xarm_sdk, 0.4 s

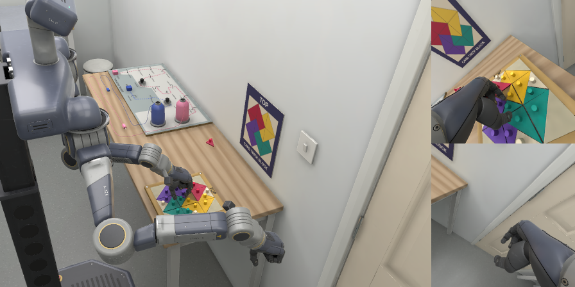R 476 -559 143, 0 0 -100, 100 0 0, 18, tips 15 24 125, 15 70 126, 7 43 74, -10 40 66, -22 39 60. L 406 -118 39, 0 2 -100, -100 0 0, 16, tips 16 -25 124, 16 -69 125, 7 -43 70, -10 -42 62, -22 -39 56. Base. Camera -54 -1153 1094, 40 71 -58, 89 -44 8
right.set_servo_cartesian([476.2, -559.3, 143.4, -179.8, 0.0, 90.0])
right.set_gripper_position(158)
right.move_thumb(14.8, 23.7, 124.6)
right.move_index(14.8, 69.9, 125.6)
right.move_middle(6.7, 43.2, 74.4)
right.move_ring(-10.1, 40.3, 65.8)
right.move_little(-21.7, 39.1, 59.8)
left.set_servo_cartesian([406.4, -117.9, 39.1, 179.7, 1.1, -90.2])
left.set_gripper_position(144)
left.move_thumb(15.6, -24.7, 124.4)
left.move_index(15.5, -68.8, 125.3)
left.move_middle(6.7, -43.1, 70.4)
left.move_ring(-10.0, -41.8, 61.7)
left.move_little(-21.7, -39.3, 55.7)
base.move(0.0, 0.0, 0.0)

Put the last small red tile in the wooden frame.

right.set_servo_cartesian([476.0, -559.5, 143.4, -179.8, 0.0, 90.0])
right.set_gripper_position(157)
right.move_thumb(14.9, 23.7, 124.6)
right.move_index(14.7, 69.7, 125.6)
right.move_middle(6.6, 43.1, 74.5)
right.move_ring(-10.1, 40.3, 65.4)
right.move_little(-21.1, 38.9, 59.1)
left.set_servo_cartesian([440.2, -80.2, 81.3, 180.0, 0.6, -93.8])
left.set_gripper_position(159)
left.move_thumb(14.6, -23.7, 124.3)
left.move_index(15.7, -69.5, 125.3)
left.move_middle(5.7, -43.4, 73.9)
left.move_ring(-9.9, -41.6, 65.4)
left.move_little(-20.7, -37.9, 57.5)
base.move(-0.2, 0.2, 0.0)
